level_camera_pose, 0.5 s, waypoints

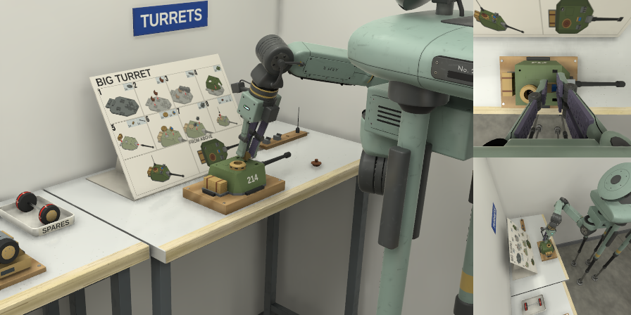R 31 507 1446, -23 95 21, 68 0 73, 16. Base. Camera 612, 1 34 94, 100 -2 0
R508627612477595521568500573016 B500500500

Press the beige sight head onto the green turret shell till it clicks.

R507628611477595521568500573000
